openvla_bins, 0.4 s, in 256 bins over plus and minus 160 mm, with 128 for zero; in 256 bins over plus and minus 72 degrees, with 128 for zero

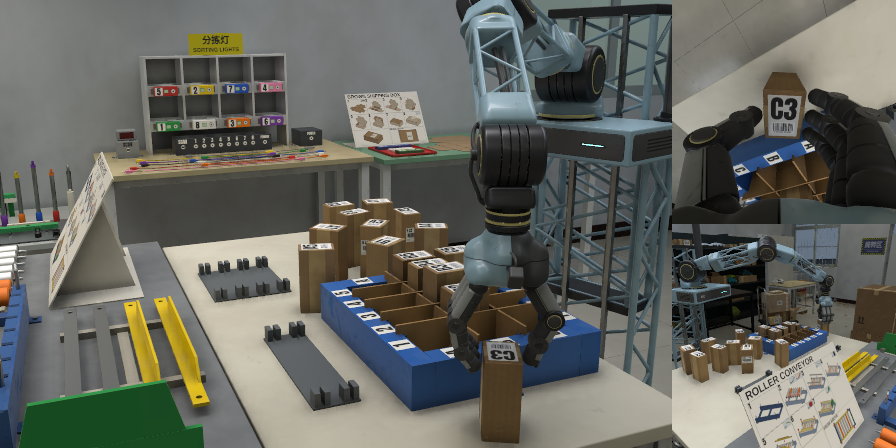R 234 177 1006, 1 97 25, -99 -2 15, 58, tips 0 -42 176, 30 40 178, 0 39 178, -30 40 178. Camera 548, -2 -97 -25

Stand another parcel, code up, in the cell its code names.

128 133 129 128 128 128 57 128 131 128 128 126 128 128 126 128 128 126 128
